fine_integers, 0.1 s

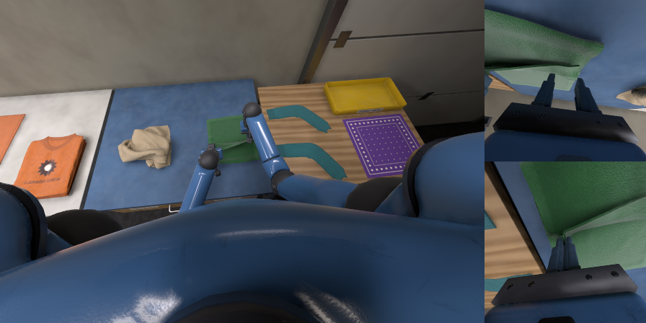R 550 -93 863, 9 0 -100, 0 100 0, 4. L 482 97 868, 62 0 -79, 0 100 0, 40. Base. Head -6 67. Camera 88 -6 1620, 38 -4 -92, -11 -99 0
54961,-9345,86305,-61,30501,-39,432,48211,9723,86790,-24,24743,32,3983,0,0,0,-1057,11737

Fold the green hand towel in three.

55586,-9401,86165,-59,31343,-22,29,47998,9428,86847,-24,24746,30,3983,10,-1,0,-1057,11736
